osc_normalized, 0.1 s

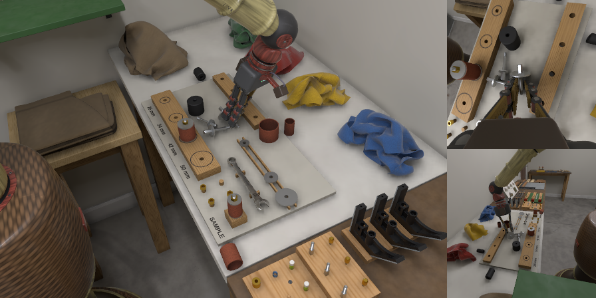R 646 67 41, -31 27 -91, 91 36 -20, 15. Base. Camera 310 -681 705, 27 67 -69, 90 -43 -7

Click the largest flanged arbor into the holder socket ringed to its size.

[-0.003, 0.000, 0.002, 0.000, 0.000, 0.000, 0.77, 0.000, 0.000, 0.000]
